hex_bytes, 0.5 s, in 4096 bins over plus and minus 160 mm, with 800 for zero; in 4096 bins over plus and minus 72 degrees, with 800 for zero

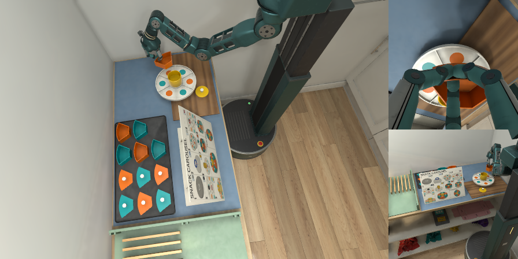R -266 955 821, 9 100 2, 97 -9 23, 0, tips 0 -7 151, 6 3 150, -10 5 152. Base. Camera 1117, -6 93 37, 100 6 0

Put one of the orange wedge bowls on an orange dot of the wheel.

8227F0ABE7F27FC817F76800800800800800800800800800800800800
